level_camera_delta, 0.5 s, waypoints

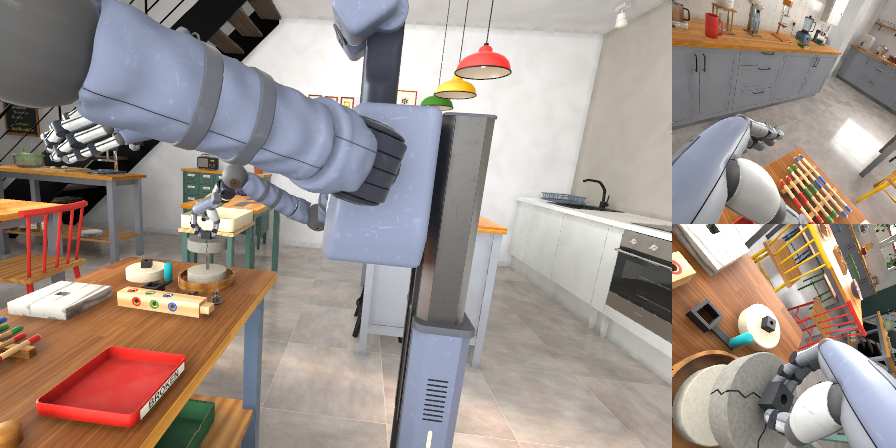R -392 267 1052, 2 95 32, -100 0 7, 24, tips 17 27 125, 24 66 126, 7 66 125, -10 42 56, -22 42 51. L -366 5 530, -72 59 37, 46 0 89, 96, tips 15 12 123, 21 -106 124, 4 -106 125, -13 -107 122, -28 -104 102. Base. Camera 436, 1 19 98, 100 -8 0

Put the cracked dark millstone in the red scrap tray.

R504456448500486500485t501536484i497481493m498483492r500500500l501499501 L501500499500500500500 B500500500
